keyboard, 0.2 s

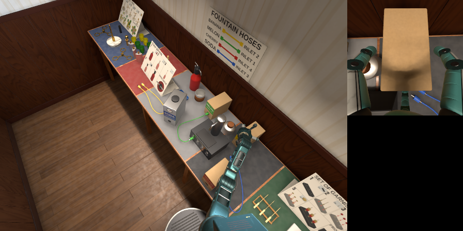R 545 1222 571, 47 83 30, 13 28 -95, 141, tips 0 -78 153, 68 39 153, -68 40 153. Base. Camera 1374, 2 86 52, 100 -2 0

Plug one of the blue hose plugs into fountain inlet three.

> d1 f12 x1
